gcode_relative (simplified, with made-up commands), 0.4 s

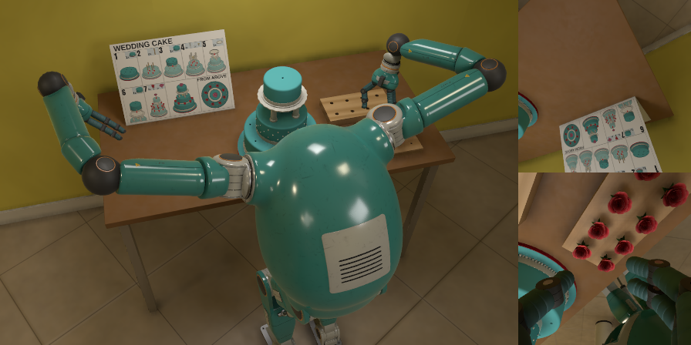R 325 -364 894, -14 26 -95, -86 -52 -2, 49, tips 0 -37 146, 12 28 147, -12 29 147. L 450 540 1026, 25 -24 -94, 69 72 0, 126, tips 0 102 126, 12 -101 129, -12 -102 128. Base. Camera -763 486 2104, 61 -24 -76, -37 -93 0

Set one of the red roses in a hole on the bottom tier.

T1 G91 G1 X-25.3 Y-68.6 Z-66.0 A-0.6 B-0.3 C3.2 S33.3
T1 M100 (thumb) 0.0 4.5 0.1
T1 M100 (index) 0.0 -0.6 -0.1
T1 M100 (middle) 0.0 -0.2 0.0
